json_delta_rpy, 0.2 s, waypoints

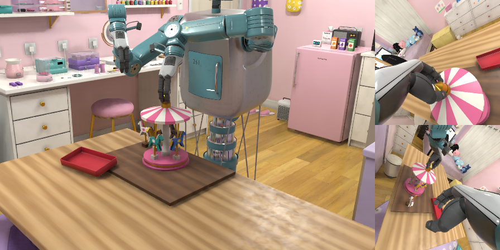R 503 -80 297, 0 0 -100, 55 84 0, 46, tips 15 16 125, 24 77 125, 6 77 125. L 535 204 244, 0 -1 -100, -77 -63 1, 19, tips 15 -29 124, 25 -63 125, 6 -63 125. Base. Camera 1366 1157 587, -66 -68 -33, -72 69 2

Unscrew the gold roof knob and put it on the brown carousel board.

{"right": {"position": {"x": 0.5, "y": 0.2, "z": 0.0}, "thumb": {"thumb_x": -0.5, "thumb_y": 0.1, "thumb_z": -0.4}, "index": {"index_x": 0.0, "index_y": 0.2, "index_z": 0.0}, "middle": {"middle_x": 0.1, "middle_y": 0.2, "middle_z": 0.0}}, "left": {"position": {"x": 0.0, "y": 1.1, "z": -1.0}, "rotation": {"roll": 0.6, "pitch": 0.3, "yaw": 29.0}, "grip": 0.04, "thumb": {"thumb_x": 2.0, "thumb_y": -16.8, "thumb_z": -5.1}, "index": {"index_x": -1.6, "index_y": 7.7, "index_z": -2.3}, "middle": {"middle_x": -0.1, "middle_y": 4.8, "middle_z": -1.9}}}
